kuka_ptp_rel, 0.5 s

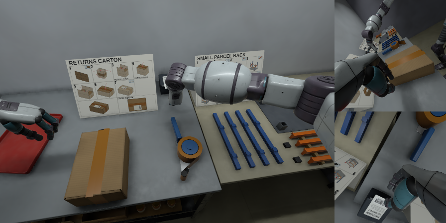R joints 88 36 -88 92 49 -65 -113, 840 -132 160, 90 0 -44, -44 7 -90, 31, tips 21 32 153, 30 84 155, 5 84 154. L joints 75 81 -65 111 116 -61 -62, 546 373 270, 1 -3 -100, -17 99 -3, 14, tips 21 -41 153, 30 -76 154, 6 -76 155. Torso joints 507. Base. Head -8 49. Camera 175 -10 755, 66 -9 -75, -13 -99 0

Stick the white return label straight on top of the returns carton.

R: PTP_REL {A1 -0.02, A2 -0.40, A3 -0.37, A4 -0.60, A5 -0.94, A6 0.09, A7 -0.82}
R: GRIP(31.6)
L: PTP_REL {A1 -0.02, A2 -0.05, A3 -0.01, A4 -0.13, A5 0.05, A6 -0.03, A7 -0.09}
